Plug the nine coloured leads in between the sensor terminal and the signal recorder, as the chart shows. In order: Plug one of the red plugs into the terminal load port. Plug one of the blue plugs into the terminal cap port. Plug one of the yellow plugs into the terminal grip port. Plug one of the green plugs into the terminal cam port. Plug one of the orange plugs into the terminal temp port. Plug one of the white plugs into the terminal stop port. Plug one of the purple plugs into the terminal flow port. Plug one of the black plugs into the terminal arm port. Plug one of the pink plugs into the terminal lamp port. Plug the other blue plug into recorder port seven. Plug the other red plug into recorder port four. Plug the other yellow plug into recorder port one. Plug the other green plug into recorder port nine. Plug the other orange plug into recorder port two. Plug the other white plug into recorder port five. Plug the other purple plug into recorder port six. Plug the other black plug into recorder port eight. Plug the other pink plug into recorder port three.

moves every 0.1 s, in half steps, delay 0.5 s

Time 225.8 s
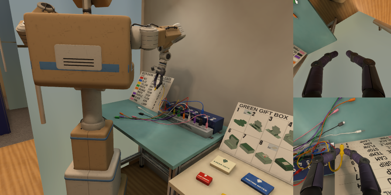C517 R529578570487599496447497585006t500488646i500510646e549484524 L388558550491594533403499476020t500518646i500482647e352462534

R552572491e516554486
R525568494
R509552495
R501530496
R499514496
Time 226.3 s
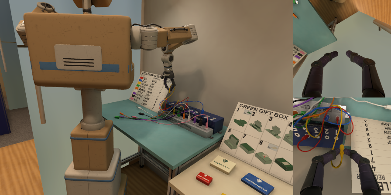C517 R555587565517596521430497571006t500488646i500510646e564490510 L388558550491594533403499476020t500518646i500482647e352462534

R498502498t500513494i500479489
Rt500508497i500486494
hold
Rt500510496i500487494
hold
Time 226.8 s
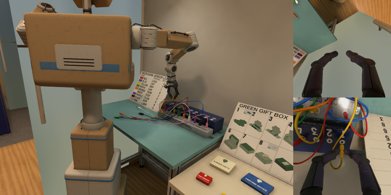C517 R557597565517596521429497571006t500488646i500510646e564497510 L388558550491594533403499476020t500518646i500482647e352462534

R496496497
R494496497
hold
hold
R498496498
hold
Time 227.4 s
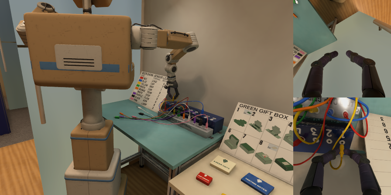C517 R557597565517596521429497571007t500487646i500511646e564497510 L388558550491594533403499476020t500518646i500482647e352462534

R498498498501500496500t500514494i500481491
R496502499503500490500t500515493i500479490
R496506499503500490500i500478489
R496506497t500515493
R498504498
R498504498
R498502498
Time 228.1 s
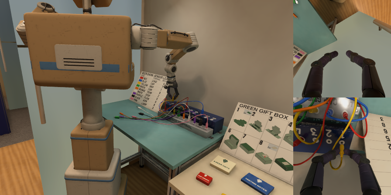C517 R557598565519596521429498571007t500487646i500511646e563498511 L388558550491594533403499476020t500518646i500482647e352462534

R498502498
hold
R498502498
hold
Rt500516492i500476488
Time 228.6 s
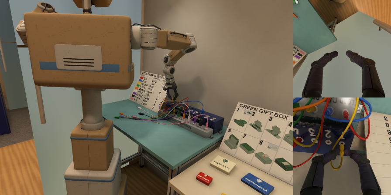C517 R557600565522595523429500571006t500488646i500511646e562499512 L388558550491594533403499476020t500518646i500482647e352462534

Rt500519490i500472484
Rt500522488i500468481
Rt500525486i500464477
Rt500527484i500461474
Rt500530482i500458470
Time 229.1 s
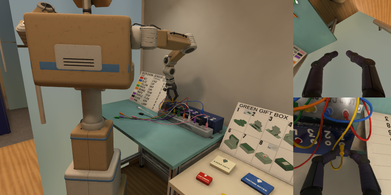C517 R557601565522595523429500571006t500488646i500511646e562500512 L388558550491594533403499476020t500518646i500482647e352462534

R497502495
R497506495t500529482
R499508496
R499508496
R499510494
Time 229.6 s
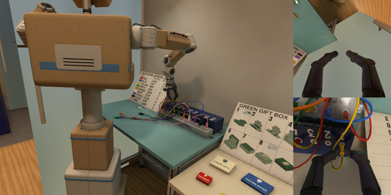C517 R557601565522595523429500571005t500489645i500511646e562500512 L388558550491594533403499476020t500518646i500482647e352462534

hold
R499508496
R499508496
hold
R499506496
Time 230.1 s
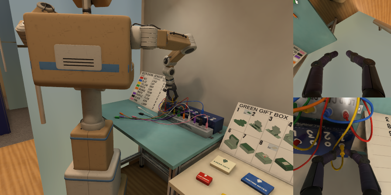C517 R557602565522595523429499571005t500489645i500511646e562500512 L388558550491594533403499476020t500518646i500482647e352462534

R501508496
hold
R499508496
hold
hold
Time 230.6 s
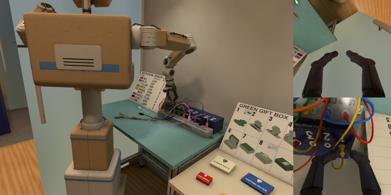C517 R557603565522595523429499571005t500489645i500511646e562501512 L388558550491594533403499476020t500518646i500482647e352462534

R499506496t500526485i500461474
R499504496t500513493i500478488
R499502496t500498500i500499498
R499498496t500492501i500508500
R497486493t500492501i500509501
R493466491t500493501i500508501
R484444488t500498501i500503501
R472430484498502502500
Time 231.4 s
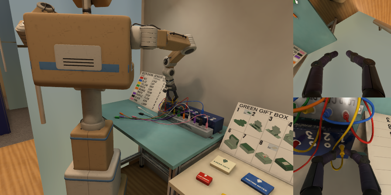C517 R557603565522595523429500571007t500487645i500511645e562501512 L388558550491594533403499476020t500518646i500482647e352462534

R445424478488508510500i500499500
R417428474479516521500t500501500i500499500
R399446473473524531500e469470536
R389464472469528536500
R389484470468530542500
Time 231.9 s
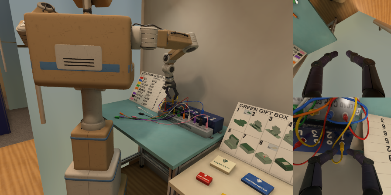C517 R554593563522595522430499571023t500480646i500520647e564496510 L388558550491594533403499476020t500518646i500482647e352462534

R387500468469532548500
R389508468472532553500
R395510469476532553500
R395510469478532553500
R393512468482534556500e518552476
